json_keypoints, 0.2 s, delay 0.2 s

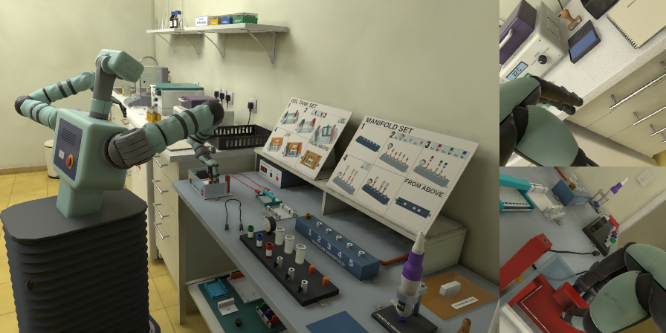R 477 -151 65, -5 -27 -96, -14 -95 27, 9, tips 14 29 103, 18 52 106, 3 50 105. L 326 456 246, 0 0 -100, -100 0 0, 81, tips 13 10 103, 18 -89 104, 3 -90 105. Base. Camera -369 -1247 596, 66 69 -32, 73 -68 5
{"right": {"points": [482.7, -118.6, 180.8, 478.9, -136.7, 61.3, 474.9, -164.3, 69.2], "thumb": [13.7, 29.2, 103.4], "index": [17.5, 51.5, 106.4], "middle": [2.9, 50.1, 105.0]}, "left": {"points": [326.1, 456.7, 365.8, 276.1, 456.5, 245.7, 376.7, 456.4, 245.9], "thumb": [12.7, 10.3, 103.3], "index": [17.8, -89.0, 104.3], "middle": [3.4, -89.5, 105.3]}, "base": [0.0, 0.0, 0.000]}

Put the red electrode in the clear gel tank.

{"right": {"points": [482.7, -118.0, 175.9, 479.4, -133.6, 55.8, 474.8, -165.8, 64.8], "thumb": [13.5, 26.1, 103.9], "index": [17.6, 54.2, 106.6], "middle": [2.7, 52.5, 105.5]}, "left": {"points": [325.9, 456.7, 365.9, 275.9, 456.5, 245.7, 376.5, 456.5, 246.0]}, "base": [0.0, 0.3, 0.000]}
